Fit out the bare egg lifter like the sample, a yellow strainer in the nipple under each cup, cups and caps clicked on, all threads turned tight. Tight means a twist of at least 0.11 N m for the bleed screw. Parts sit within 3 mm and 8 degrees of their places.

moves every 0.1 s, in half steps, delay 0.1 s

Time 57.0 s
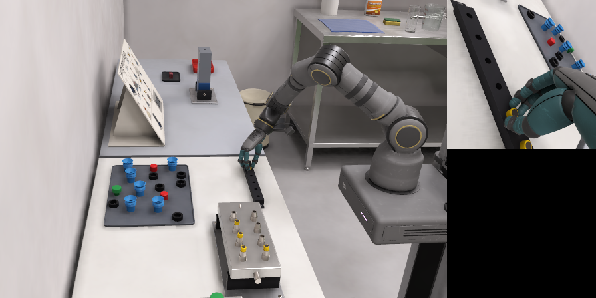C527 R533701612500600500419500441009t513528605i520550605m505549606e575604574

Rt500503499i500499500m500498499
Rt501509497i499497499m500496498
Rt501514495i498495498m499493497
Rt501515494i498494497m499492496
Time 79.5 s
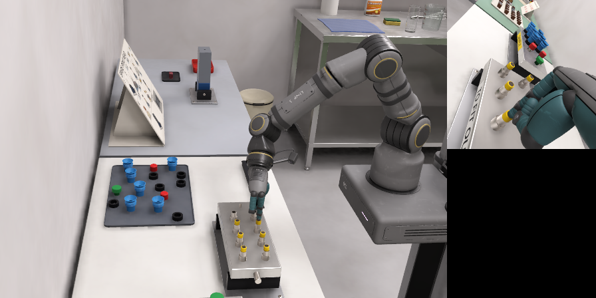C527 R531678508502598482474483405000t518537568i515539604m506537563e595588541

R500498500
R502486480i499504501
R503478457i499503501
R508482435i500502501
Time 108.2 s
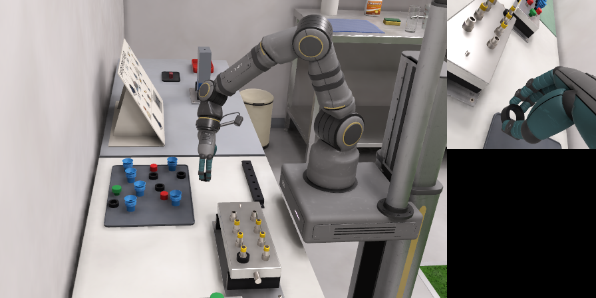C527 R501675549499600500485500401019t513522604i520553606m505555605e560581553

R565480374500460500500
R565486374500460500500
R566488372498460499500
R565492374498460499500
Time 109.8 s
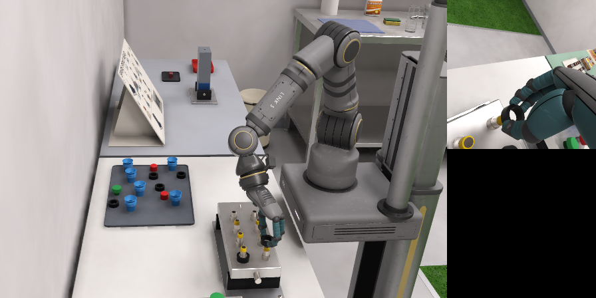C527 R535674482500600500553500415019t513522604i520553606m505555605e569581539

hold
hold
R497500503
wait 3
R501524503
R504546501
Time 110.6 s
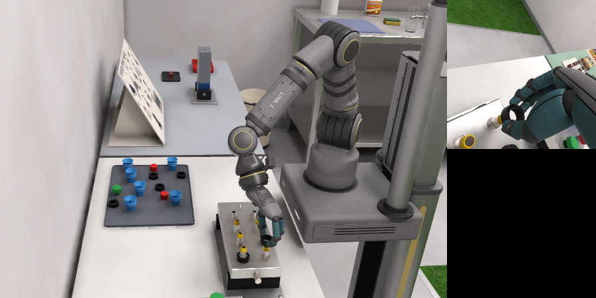C527 R535675482500600500553500415019t513522604i520553606m505555605e569581539

R504550501
R502536501
R499524502
R499518504
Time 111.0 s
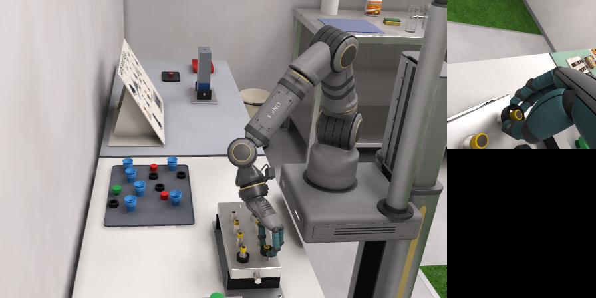C527 R535682482500600500553500415019t513522604i520553606m505555605e567583536

R499514504
hold
hold
hold
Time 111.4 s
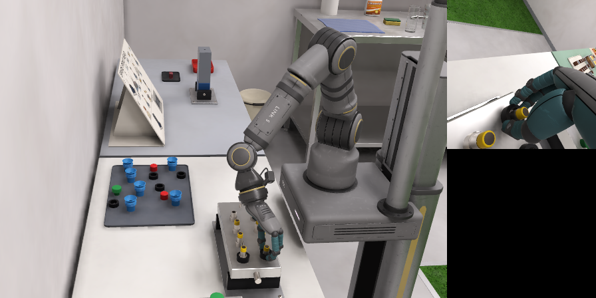C527 R535684483500600500553500415019t513522604i520553606m505555605e566583535

hold
R497504501t500510497i499495498m500495498
R497510501t501500500i500499500m500499500
Rt500499500i500501500m500501500
R499504502t500499500i500502500m500502500
R499496502t500499500i500502500m500502500
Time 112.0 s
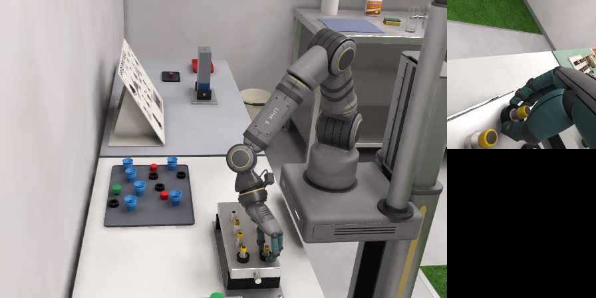C527 R535685482500600500553500415022t513520605i521554606m505556606e566584534

R499488502t500498500i500503500m500503500
R499466502500502500500t500493500i500510500m500507500
R496446507500506500500t500498500i500504500m500502500
R476436534500514500500t500495500i499506500m500504500
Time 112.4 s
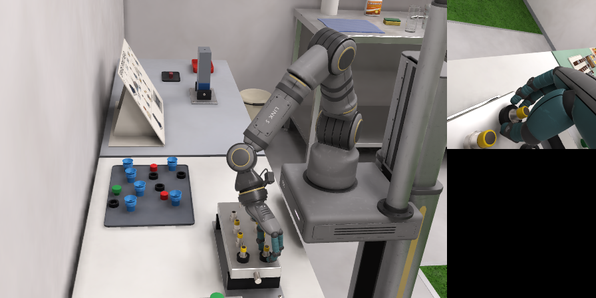C527 R535684483500600500552500415029t513518605i521558606m505560606e566583535

R453442569500522500500t500499500i499502499
R431458598500528500500
R419474615500528500500
R414486619501530498500
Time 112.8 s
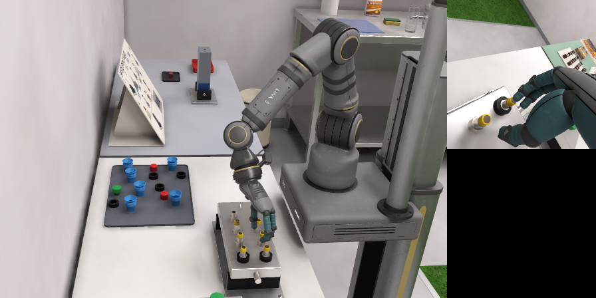C527 R529674491500600500543500410036t513515605i520563605m505564606e569579543

R412492623501528498500m501500499
R412496623500530500500
R412500623500530500500
R412504623502530501500
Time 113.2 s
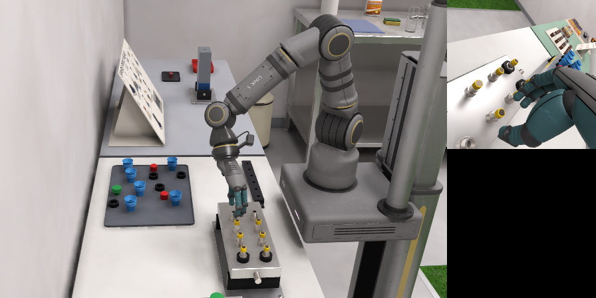C527 R515672510500600500528499404036t513515605i520564605m505564605e566579547

R412508623502528501500
R413510621502528501500
R413514621500530500500e432534495
R413518621500530500500
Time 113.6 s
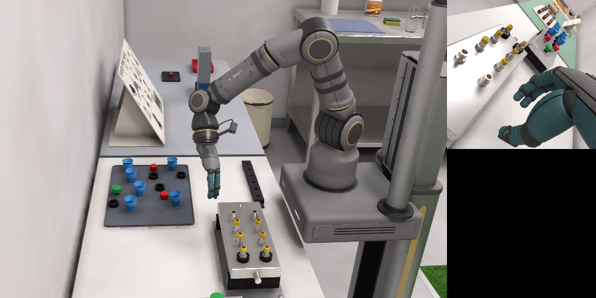C527 R501673530500600500512500401037t513515605i520564605m506564605e558582548

R415522622500530500500
R415526622502528501500
R416530620501530503500
R416538618501530503500
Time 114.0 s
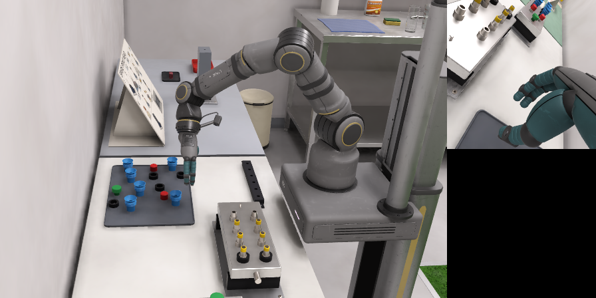C527 R487677550501600500495500400037t513515605i520564605m506564605e546589549

R419546615499530502500
R422558612500530500500
R427568603500528500500
R440572582500524500500
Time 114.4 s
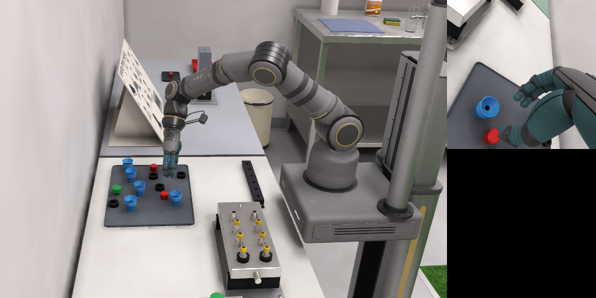C527 R474684569500600500478500402037t513515605i520564605m506564605e533601556

R458568558501518503500
R477548533501512503500
hold
hold
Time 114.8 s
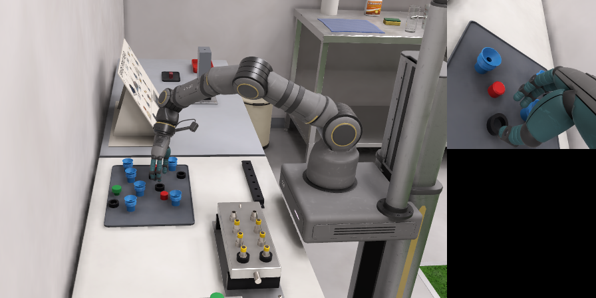C527 R466695581500600500467500406037t513515605i520564605m506564605e526612563

hold
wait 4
R501500498
hold
hold
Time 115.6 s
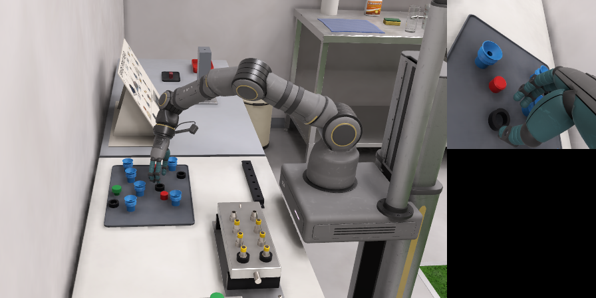C527 R465696581500600500466500406037t513515605i520564605m506564605e525613564

hold
hold
R500512500
R500526500
R499536502
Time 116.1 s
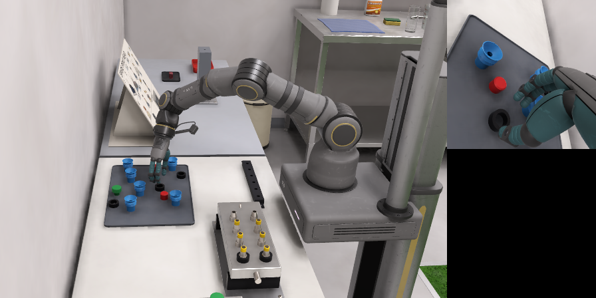C527 R465696581500600500466500406037t513515605i520564605m506564605e525613564

R499536502t500503500i500498500m500498500
R499530502t500505500i500496500m500496500
R500520500t500505500i500496500
R500512500t500505500i500496500m500496500
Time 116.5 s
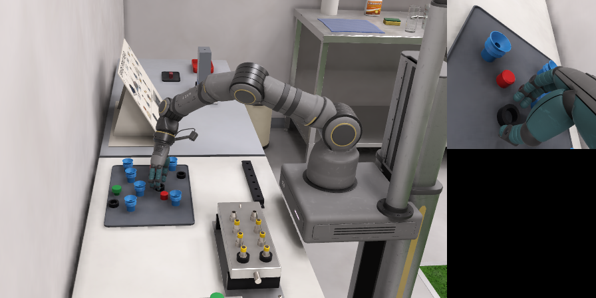C527 R465702581500600500466500406033t513517605i520562605m506562605e524616564

Rt500504500i500496500m500496500
Rt500504500i500496500m500496500
Rt500502500i500496500m500496500
Rt500503499i500499500m500499500
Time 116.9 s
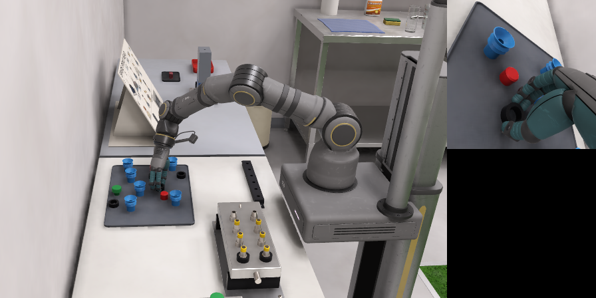C527 R465704581500600500466500406024t513521605i520558605m506558605e524617565

Rt500510497i500497499m499497499
Rt501518495i499494498m499494498
Rt501519494i499492498m499492497
R503486497500498500500i499491498m500491497
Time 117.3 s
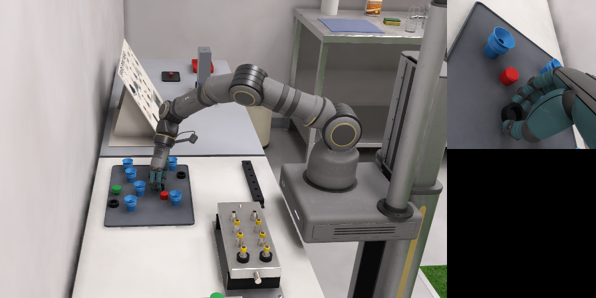C527 R465704581500600500466500406021t513523604i520557605m505557605e524617565

R506462494500494500500m500490497
R517434478500486500500
R532410458500476500500
R552404435500468500500
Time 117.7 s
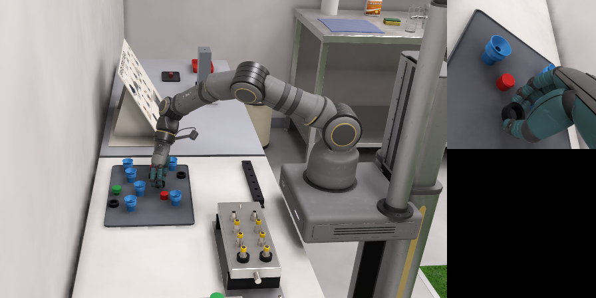C527 R466699580500600500469500405020t513524604i520556605m505557605e525614563

R566408418500464500500
R577420405499462497500
R581432398499462497500
R587444393499462497500
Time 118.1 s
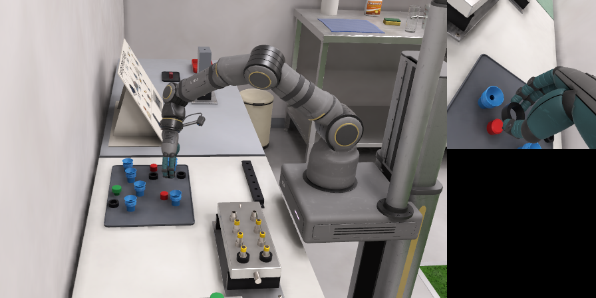C527 R476684568499600500487500401020t513524604i520556605m505557605e533600555

R590454390501462498500
R590462388500462500500
R591468386501462498500
R591474386499462497500
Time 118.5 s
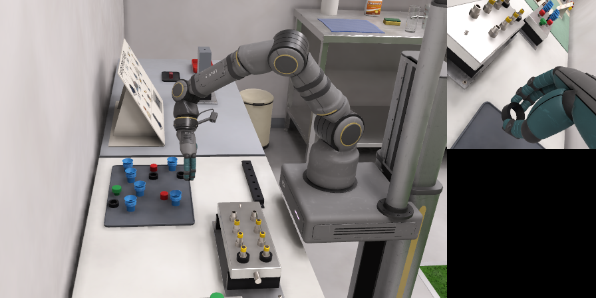C527 R490676550499600500508500400020t513524604i520556605m505557605e546589549

R593480387499460497500
R593484385498460499500
R591488384500462500500
R591492384500462500500
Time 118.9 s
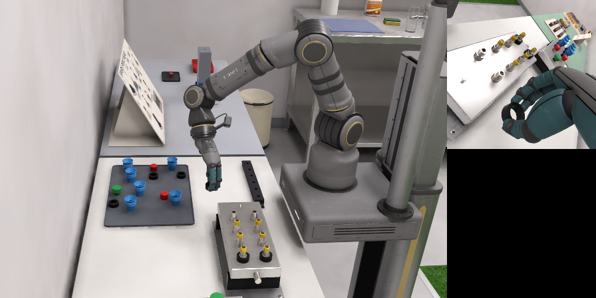C527 R505672531500600500530500405020t513524604i520556605m505557605e559582547

R591496386501462498500
R593502387499462497500
R593508387499462497500
R583514396498466499500
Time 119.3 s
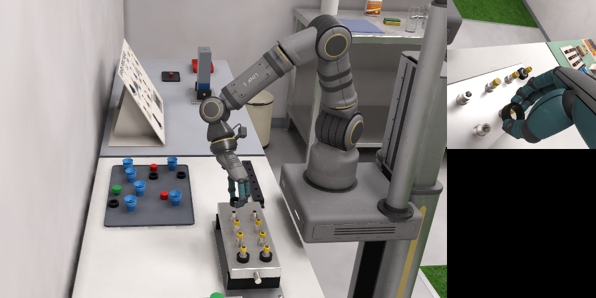C527 R520671512500600501549501413020t513524604i520556605m505557605e566579547

R570520413498472499500
R549518440498482499500
R527512469m500490495
R510504488
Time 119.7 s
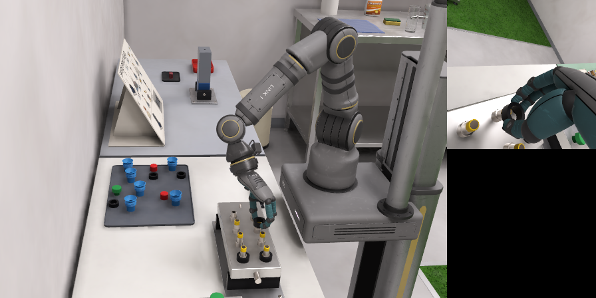C527 R532674497500600500564500423020t513524604i520556605m505557605e568580543

hold
R499500502500500500500
hold
R497504501
